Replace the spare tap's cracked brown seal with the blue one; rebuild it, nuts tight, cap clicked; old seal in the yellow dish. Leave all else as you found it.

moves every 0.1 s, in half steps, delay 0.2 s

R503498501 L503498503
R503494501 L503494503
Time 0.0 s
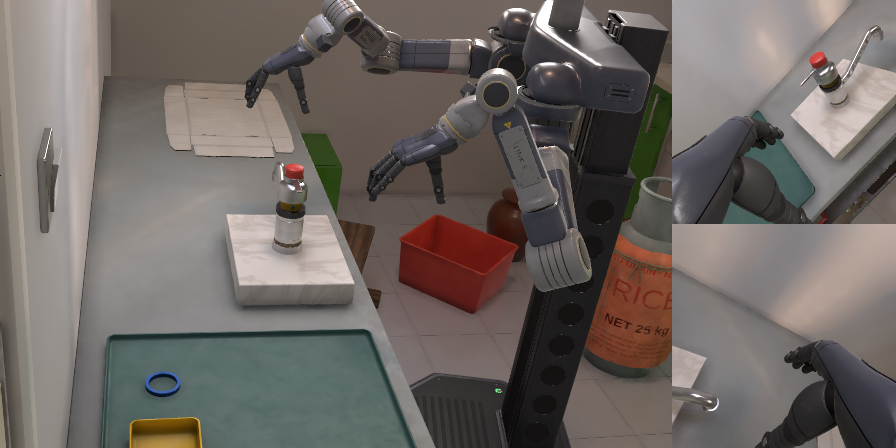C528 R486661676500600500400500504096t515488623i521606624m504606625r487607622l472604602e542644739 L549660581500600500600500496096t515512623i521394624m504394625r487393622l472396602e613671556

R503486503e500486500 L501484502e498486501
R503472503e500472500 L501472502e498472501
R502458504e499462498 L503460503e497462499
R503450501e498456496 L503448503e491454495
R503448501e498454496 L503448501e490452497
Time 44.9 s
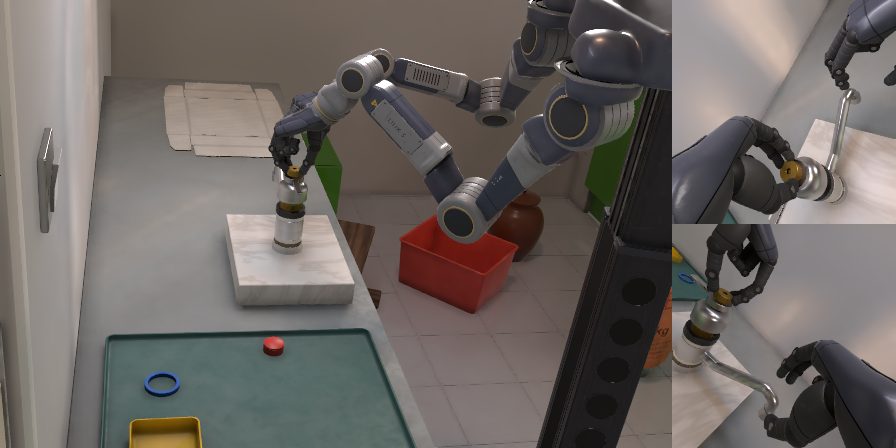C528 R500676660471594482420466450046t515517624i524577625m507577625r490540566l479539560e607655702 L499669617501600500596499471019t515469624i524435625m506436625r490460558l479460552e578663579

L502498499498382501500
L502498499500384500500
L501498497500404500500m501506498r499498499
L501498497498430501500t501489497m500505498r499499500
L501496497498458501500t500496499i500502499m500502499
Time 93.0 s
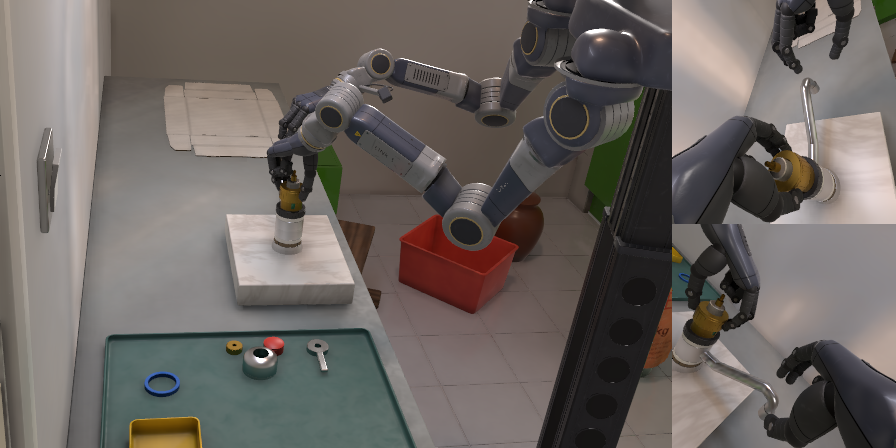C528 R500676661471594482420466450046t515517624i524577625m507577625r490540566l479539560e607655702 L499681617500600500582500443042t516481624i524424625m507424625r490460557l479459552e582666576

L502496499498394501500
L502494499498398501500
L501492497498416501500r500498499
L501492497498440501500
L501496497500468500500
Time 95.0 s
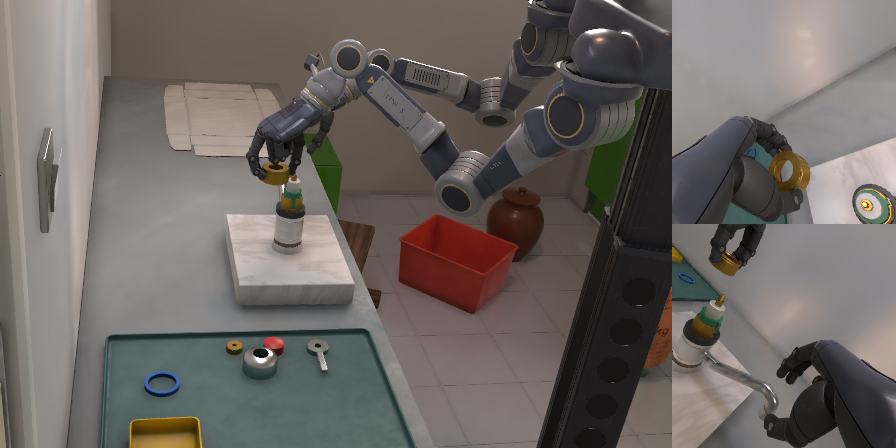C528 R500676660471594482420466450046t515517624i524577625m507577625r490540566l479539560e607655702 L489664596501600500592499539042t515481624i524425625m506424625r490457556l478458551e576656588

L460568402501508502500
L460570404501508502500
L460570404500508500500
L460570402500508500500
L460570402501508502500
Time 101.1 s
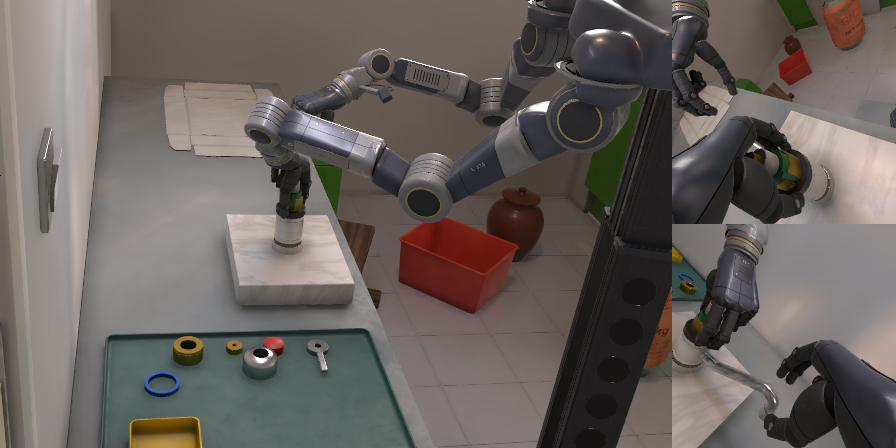C528 R500676660471594482420466450046t515517624i524577625m507577625r490540566l479539560e607655702 L499690618500600500466500406049t515485624i524422625m506421625r490460563l479460557e558653573

L503500497500450500500i497522495r500500497l501499498
L504500498500420500500t504463489i497521496m499519495l500499498
L502500499500394500500t505466491i497519497m499518496r500499497l500499498
L501502497500382500500t505468492i497517497m499516496l500500498e590550502
L503502497500382500500t504470493i497516497m499515496l500499498
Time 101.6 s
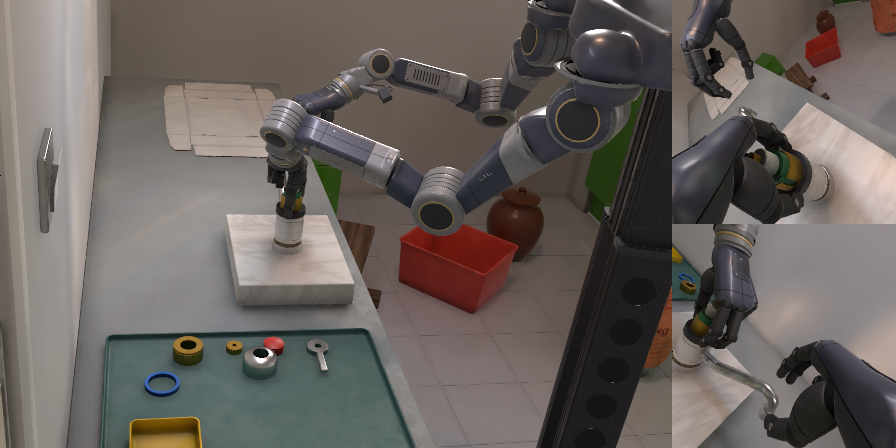C528 R500676660471594482420466450046t515517624i524577625m507577625r490540566l479539560e607655702 L499689618500600500500500400048t514485624i525422625m507421625r490460559l479459553e566660573

L503502497500384500500t503472494m499514497r499499499
L501502497500386500500t503473494i498516497m500514497
L503502497500386500500t503471493r500498499
L503502497498386501500t504466491i498519497m500516496
L501502497497384499500t504463489i497521496m500519495
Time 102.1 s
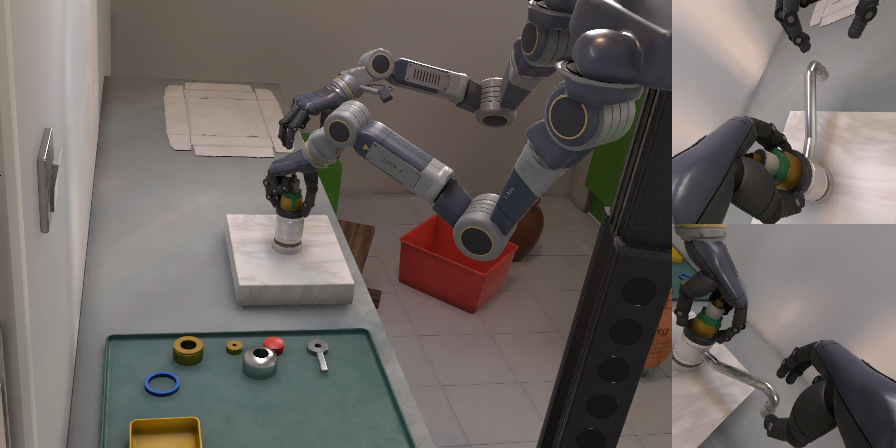C528 R500676661471594482420466450046t515517624i524577625m507577625r490540566l479539560e607655702 L499689618500600500588500452049t515485624i524422625m506421625r490458556l478458551e585669574

L501502497499382498500t504461488i497522495
L503502497500380500500
L503502497498382501500t504462489i498521496
L503500497498400501500t504464490i498520496m499517495
L502500495500426500500t503469492i498516497m499514496
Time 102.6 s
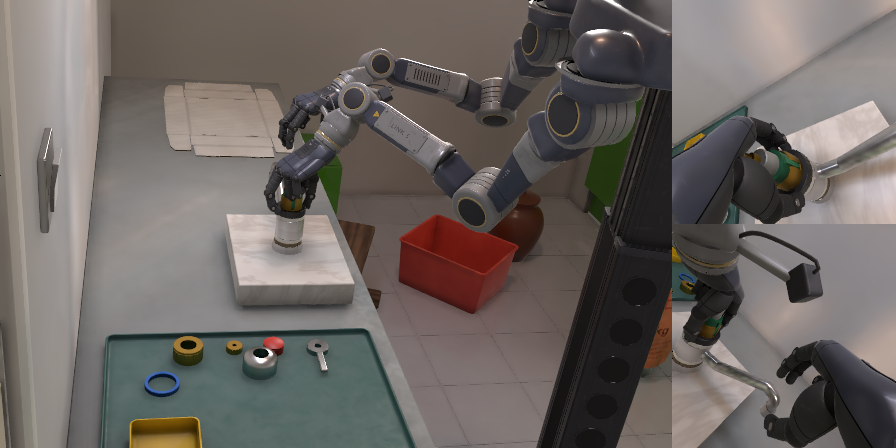C528 R500676660471594482420466450046t515517624i524577625m507577625r490540566l479539560e607655702 L499689618500600501584500554048t515485624i524422625m506421625r490457556l478458551e584660588

L502500495500456500500t501487498i499507499m500506499
Lt500501500i500499500m501500500
L503500497499514498500t500501500i500498500m501498500
L503500497501544497500t500502500i500497500m500497500e533534486
L503500497502576499500t500502500i500496500m500496500
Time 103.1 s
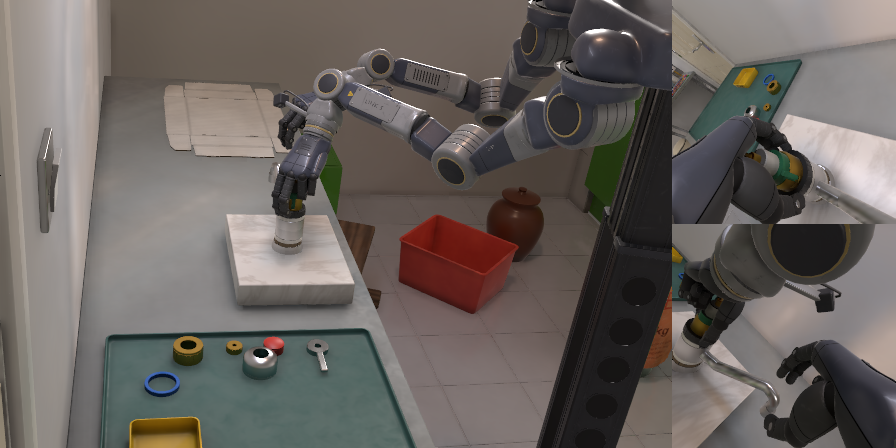C528 R500676660471594482420466450046t515517624i524577625m507577625r490540566l479539560e607655702 L499689618499600500542500591051t515487624i525421625m506421625r490457556l478458551e574647597

L503498497501600502500t500505500i499495500m500495500r500502504l500501503
L504498498501612502500t500503500i499497500m500497500
L504498498500616500500t500501500i499500500m500499500r500502507l501502506
L501498497500616500500t500499500i500501500m500501500l500501503
L501498497502614499500r500500504l500500503
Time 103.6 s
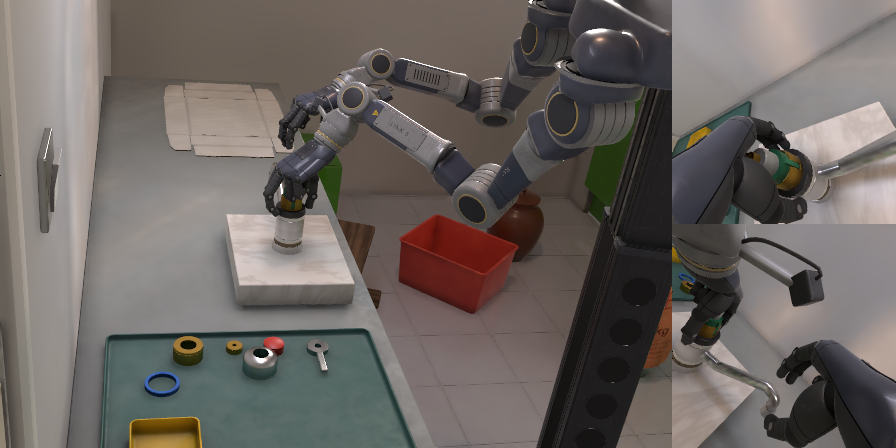C528 R500676660471594482420466450046t515517624i524577625m507577625r490540566l479539560e607655702 L499690618500600500596500529061t515492624i524415625m506415625r490459560l478459554e587665582

L501498497502612499500t500499500r500500502l500500502e474516452
L501498497503612501500r500500502
L500500496502612499500
L501498497502616499500l500500501
L499498498502618499500
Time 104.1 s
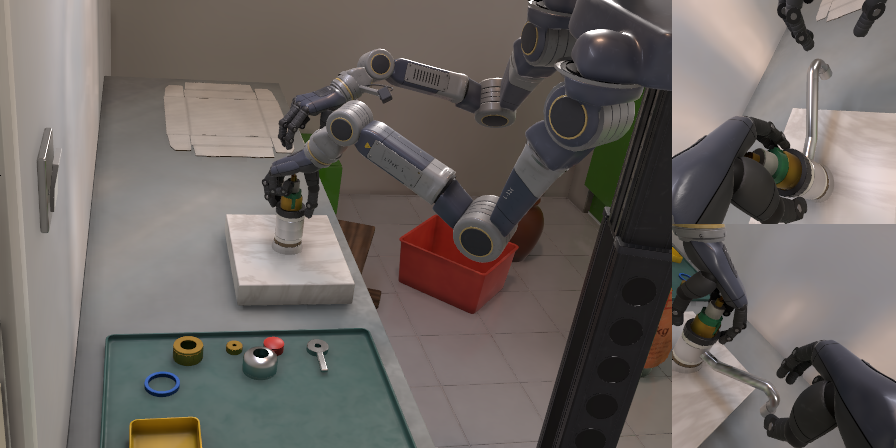C528 R500676660471594482420466450046t515517624i524577625m507577625r490540566l479539560e607655702 L499690618500600499579500439060t515491624i524416625m506416625r490460565l478460558e583669572

L498498496502618499500t500499500i500501500m500501500l501501501
L500496496502602499500t500495500i500505500m500505500
L502496495502578499500t500495500
L502496495500548500500t500495500i500505500m500505500
Lt499500500i499500500m500501500
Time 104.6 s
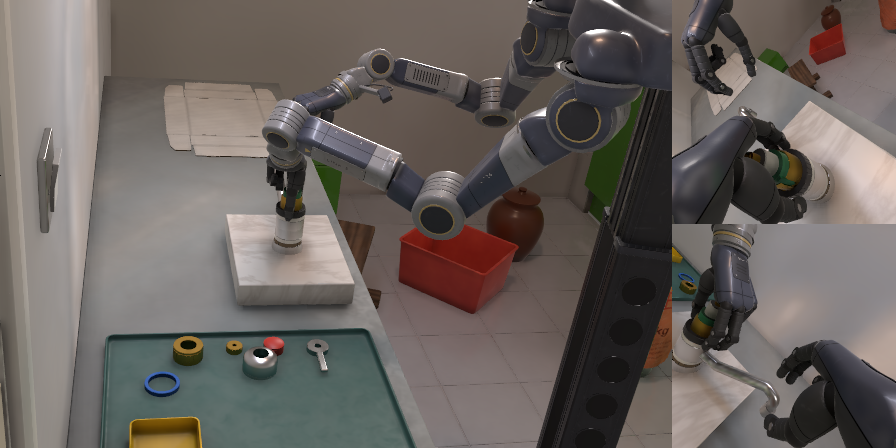C528 R500676660471594482420466450046t515517624i524577625m507577625r490540566l479539560e607655702 L499690618500600500487500401056t515489624i524418625m506418625r490460566l479461559e562658571

L503498497499488498500t500485498i499508499m500507498r500500499l500500499
L503498497500462500500t501470494i499515498m500515496r500500497l500500497
L503498497500432500500t504461488i498520496m499520494e555544503
L501498497500402500500t504462489r500500497l501500497
L502498499500386500500t505461488i498522496m499522494r500500497
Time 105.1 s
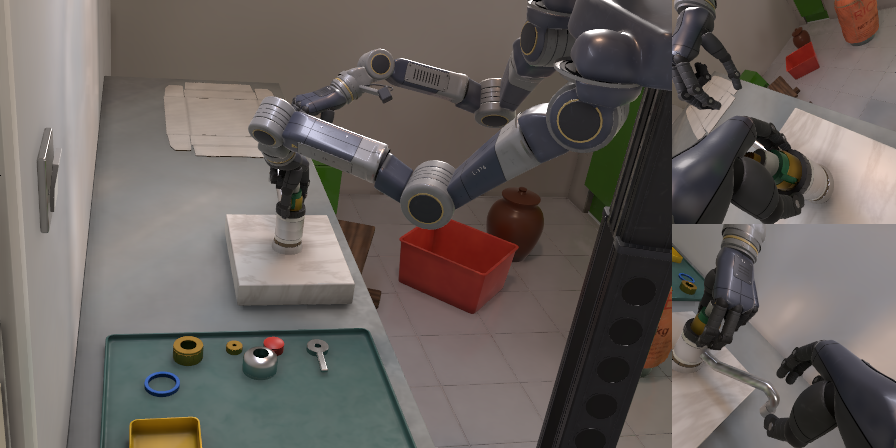C528 R500676660471594482420466450046t515517624i524577625m507577625r490540566l479539560e608655702 L499690618500600500478500402049t514485624i524421625m507420625r490460564l479461558e560656571

L502498499500384500500l501499498
L501500497500384500500r500500497l500500498
L501500497500386500500t504463489i498520496m500521494l500500498e557514513
L503500497500388500500t503467491i498518496m500518495r499500497l500500498
L503500497498388501500t502470492i498516497m500516496r499499498l500499498
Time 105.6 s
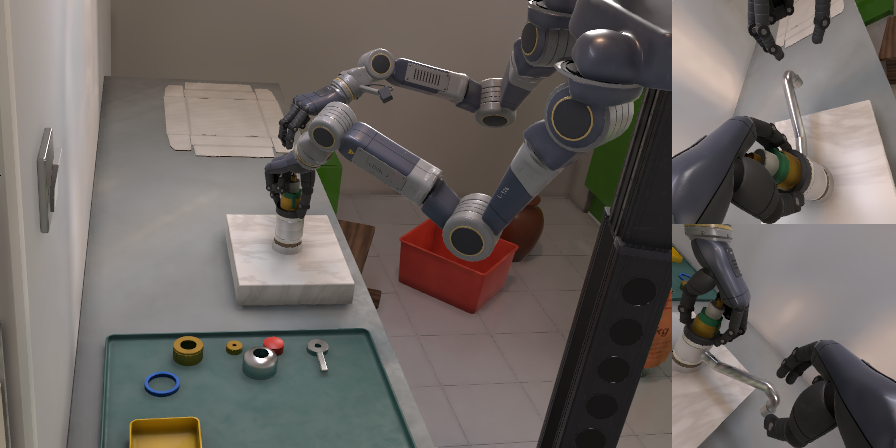C528 R500676660471594482420466450046t515517624i524577625m507577625r490540566l479539560e607655702 L499689618501600500571499430048t515484624i525422626m506421625r491460560l479461554e581668571

L503500497498386501500t502473493i498515497m499515496
L501500497498384501500t502474494r500499499l500499499
L501500497500382500500t502473494r500499499l500499499
L503498497500382500500t503468492i497516497m500517496
L503498497498394501500t503467491i497517497m500517495r500499499l500499500
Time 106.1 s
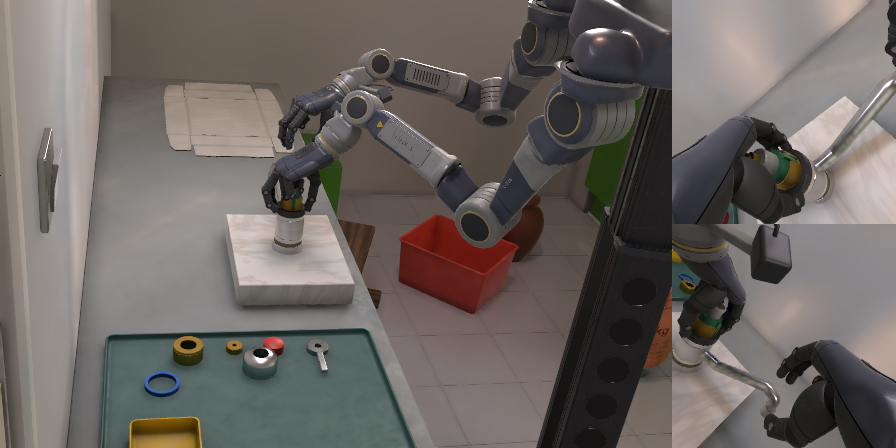C528 R500676660471594482420466450046t515517624i524577625m507577625r490540566l479539560e607655702 L499689618500600500596500527048t515485624i525422625m506421625r490459557l479460552e585664582

L503498497498418501500t503466491i498518497m500518495r500498499l500499500
L502496495500446500500t501480497i499510499m500510498r500499500
L502498495500474500500t500498500i500501500m500501500r500501500l500501500
L503498497500504500500t500501500i500499500m500499500
L503498497500534500500t500502500i500497500m500497500r500501500
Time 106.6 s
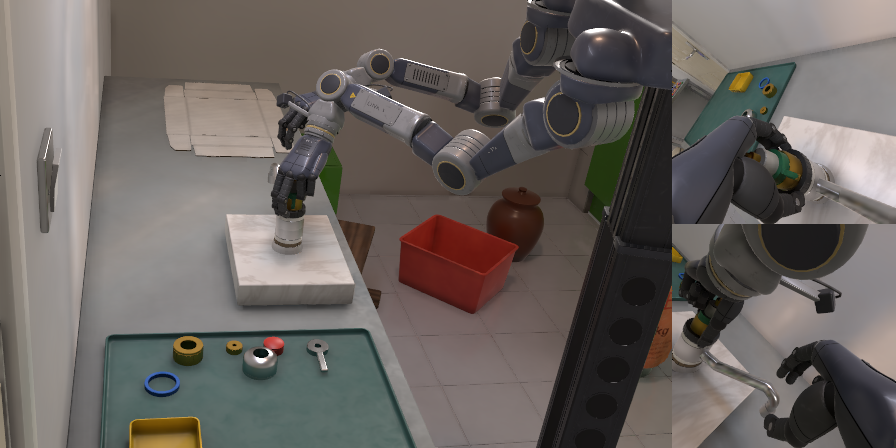C528 R500676660471594482420466450046t515517624i524577625m507577625r490540566l479539560e607655702 L499689618500600500544500590049t516485624i525422625m507421625r490457556l478458551e574648596

L503500497502562499500t500503500i500496500m500496500
L503500497502592499500t499506500i500495500m500495500r500501502l501500501
L501498497501610502500t499504500i499498500m500498500l501500503
L501498497501616502500t499501500r500501506l500501503e540560434
L503498497500616500500r500500504l500501506
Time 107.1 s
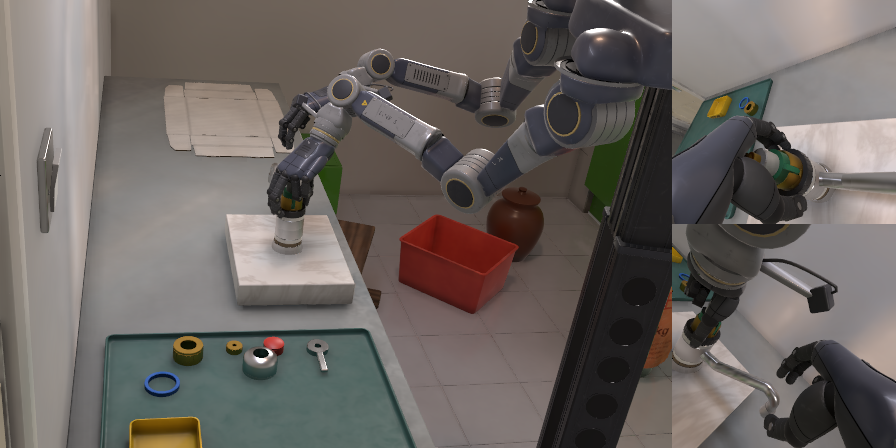C528 R500676660471594482420466450046t515517624i524577625m507577625r490540566l479539560e607655702 L499690618501600500576499565059t516490625i525417626m507416625r490459557l478459551e581658589

L501498497500614500500t500498500r500500503
L501498497500612500500r500500502l501501504
L501498497502612499500r500500502l501500502
L501498497502612499500r500500502
L501500497502614499500r500500502
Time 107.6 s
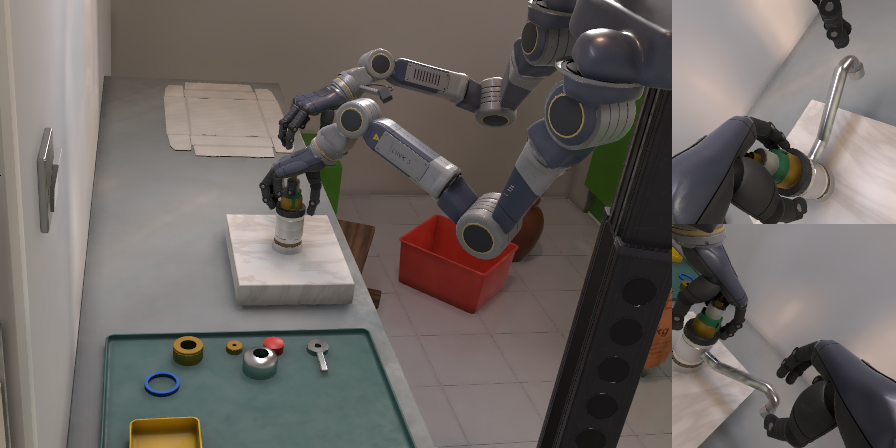C528 R500676660471594482420466450046t515517624i524577625m507577625r490540566l479539560e607655702 L499689617500600499589499455060t515491625i524416626m507416625r490460563l479461559e584669572

L499498498502616499500r500500502
L499498498502618499500e410448507
L500496496502612499500t500495500i500505500m500505500
L501496497502590499500t500490500
L500496496502560499500t500496500i500505500m500505500
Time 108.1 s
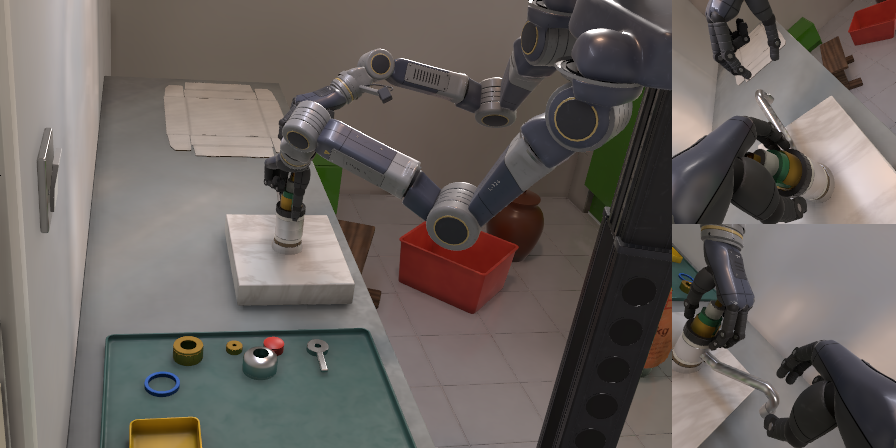C528 R500676660471594482420466450046t515517624i524577625m507577625r490540566l479539560e607655702 L499690618499600499503499400059t515490625i524416626m507416626r490460566l479461559e564658572

L502498495501530497500i500501500m500501500
Lt500484498i499509499m499509498r500500498l500500499
L503498497500500500500t502468492i499516497m499516495r500500497l500500497
L503498497t503461488i498521496m499520494
Lm500519494r500500497l501500497
